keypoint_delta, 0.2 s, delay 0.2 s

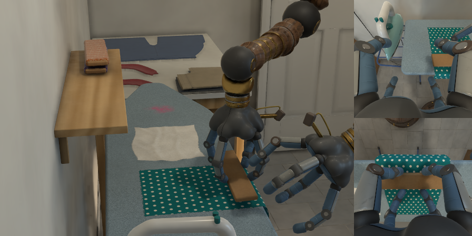R 140 638 1188, 0 100 1, -61 0 -79, 74, tips 0 -48 178, 46 -2 177, -2 46 178, -47 2 178. L 211 591 993, -82 56 -11, -48 -59 65, 151, tips 0 85 179, 85 0 179, 0 -85 179, -85 0 179. Base. Camera 1563, 0 38 92, 100 1 0

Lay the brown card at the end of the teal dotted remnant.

R499503501491501488510501512t499518493i476514489m515476489r525485489 L500500500498497504502502498i500500500m500500500r500500500 B500500500
